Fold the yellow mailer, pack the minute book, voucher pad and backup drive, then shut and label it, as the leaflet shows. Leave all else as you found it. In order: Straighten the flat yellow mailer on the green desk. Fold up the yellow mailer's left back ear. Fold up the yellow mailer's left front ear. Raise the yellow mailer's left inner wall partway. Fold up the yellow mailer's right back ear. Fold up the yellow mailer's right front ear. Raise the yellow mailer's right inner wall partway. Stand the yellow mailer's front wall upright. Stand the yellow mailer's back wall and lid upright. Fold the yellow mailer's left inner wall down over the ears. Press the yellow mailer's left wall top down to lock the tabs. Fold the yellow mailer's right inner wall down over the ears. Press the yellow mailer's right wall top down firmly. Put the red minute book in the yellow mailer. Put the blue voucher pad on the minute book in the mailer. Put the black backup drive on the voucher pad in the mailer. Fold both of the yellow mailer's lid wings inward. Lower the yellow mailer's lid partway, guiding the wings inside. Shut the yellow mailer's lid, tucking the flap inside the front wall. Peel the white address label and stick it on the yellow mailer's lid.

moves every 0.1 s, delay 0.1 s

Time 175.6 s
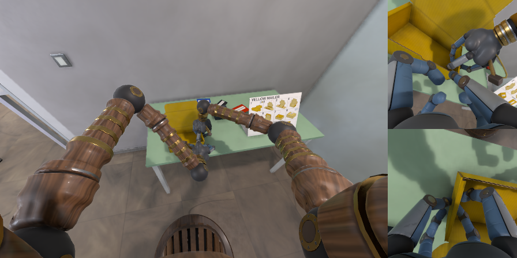C549 R511692398500600500408500538006t500488677i533502672m503514674r469496672e594610336 L504673368502547588502412547014t500500679i534500632m500466632r466500632e436572346

L515507520e492516499
L511505518e498509499
L509503514e499503500
L505502509e497507499
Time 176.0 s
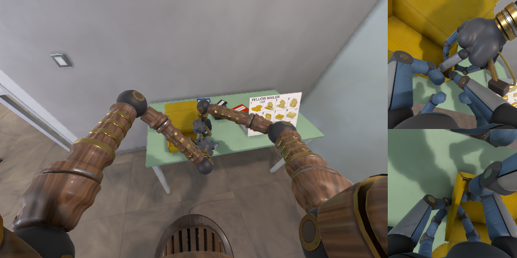C549 R511692398500600500408500538006t500488677i533502672m503514674r469496672e594610335 L511677377502547588502412547014t500500679i534500632m500466632r466500632e437577345

L502501506e493508499
Le495506499
L500500500
hold
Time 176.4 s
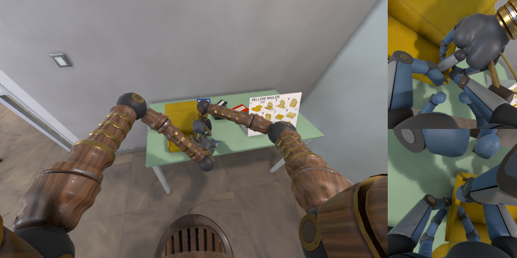C549 R511692398500600500408500538006t500488677i533502672m503514674r469496672e594610335 L513678381502547588502412547014t500500679i534500632m500466632r466500632e435579345

hold
L499502499
L498504499
L498505498
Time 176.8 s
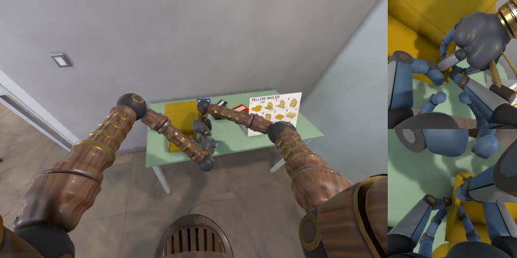C549 R511692398500600500408500538006t500488677i533502672m503514674r469496672e594610335 L513679381503547588502412547014t500500679i534500632m500466632r466500632e435580345

L498505498
L499505498
L499506497t500501500
L499507497
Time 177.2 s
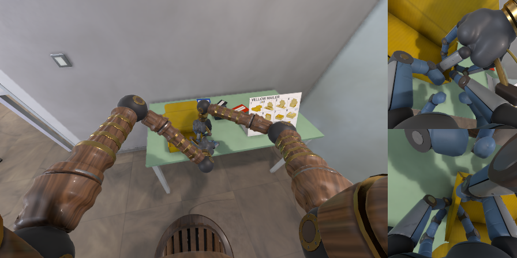C549 R511692398500600500408500538006t500488677i533502672m503514674r469496672e594610336 L513680380503546589502411546016t500502680i534500632m500466632r466500632e435581345

L498507498
L498508498t500494497
L498509498
L499509499
